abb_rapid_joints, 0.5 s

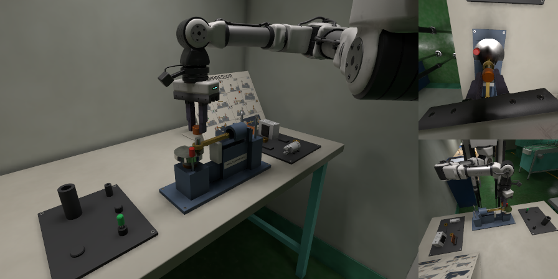R joints 49 94 -84 127 97 -92 149, 606 96 185, 0 0 -100, 94 33 0, 25. Torso joints 687. Base. Camera 123 402 382, 75 -54 -38, -59 -81 -2
MoveAbsJ [49.4,94.3,-83.9,127.4,97.3,-92.2,148.9], vmax, fine, tool0;
g_MoveTo 25.0;
Set_torso [687.5];
Set_base [0.0,0.0,0.0];

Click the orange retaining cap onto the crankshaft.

MoveAbsJ [49.3,93.0,-86.5,128.3,94.0,-90.9,149.6], vmax, fine, tool0;
g_MoveTo 13.2;
